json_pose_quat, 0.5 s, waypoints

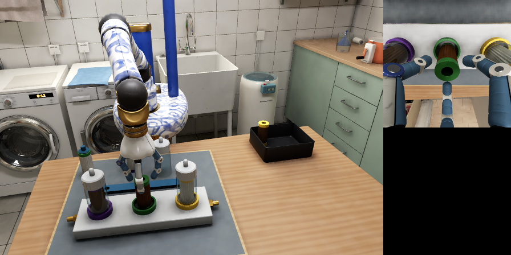R 626 9 1005, 0 -1 -100, 51 86 -1, 58, tips 0 -37 147, 32 19 146, -31 18 147. Base. Camera 1278 70 1507, -88 11 -47, 13 99 -2
{"arm": {"position": [0.626, 0.009, 1.005], "rotation": [0.003, 0.262, 0.965, -0.005], "gripper": 0.058, "thumb": [0.000, -0.037, 0.147], "index": [0.032, 0.019, 0.146], "middle": [-0.031, 0.018, 0.147]}, "base": [0.000, 0.000, 0.000]}

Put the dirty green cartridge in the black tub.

{"arm": {"position": [0.626, 0.009, 1.006], "rotation": [0.003, 0.262, 0.965, -0.004], "gripper": 0.032, "thumb": [0.000, -0.022, 0.147], "index": [0.021, 0.012, 0.147], "middle": [-0.019, 0.011, 0.147]}}
